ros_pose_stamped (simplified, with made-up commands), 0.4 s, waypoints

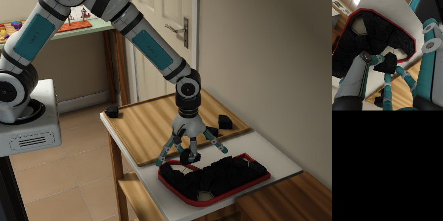R 544 -172 91, 1 0 -100, 4 100 0, 40, tips 0 -26 147, 105 -34 135, 17 23 147, -17 23 146, -109 -36 133. Base. Camera 217 -1089 849, 23 82 -52, 96 -29 -3
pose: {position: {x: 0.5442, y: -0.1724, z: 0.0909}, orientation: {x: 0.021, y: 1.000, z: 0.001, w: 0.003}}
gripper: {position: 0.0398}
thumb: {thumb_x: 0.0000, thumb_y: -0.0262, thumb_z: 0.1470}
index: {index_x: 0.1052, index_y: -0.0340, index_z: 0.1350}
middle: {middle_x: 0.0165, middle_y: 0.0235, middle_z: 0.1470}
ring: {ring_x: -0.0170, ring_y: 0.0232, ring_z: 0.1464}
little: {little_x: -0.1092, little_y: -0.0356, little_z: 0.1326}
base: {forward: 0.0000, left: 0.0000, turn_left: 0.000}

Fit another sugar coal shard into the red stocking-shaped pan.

pose: {position: {x: 0.5442, y: -0.1724, z: 0.0669}, orientation: {x: 0.019, y: 1.000, z: 0.001, w: 0.002}}
gripper: {position: 0.0257}
thumb: {thumb_x: 0.0000, thumb_y: -0.0232, thumb_z: 0.1462}
index: {index_x: 0.1053, index_y: -0.0340, index_z: 0.1349}
middle: {middle_x: 0.0143, middle_y: 0.0202, middle_z: 0.1463}
ring: {ring_x: -0.0162, ring_y: 0.0220, ring_z: 0.1466}
little: {little_x: -0.1087, little_y: -0.0348, little_z: 0.1331}
base: {forward: -0.0002, left: -0.0002, turn_left: 0.000}
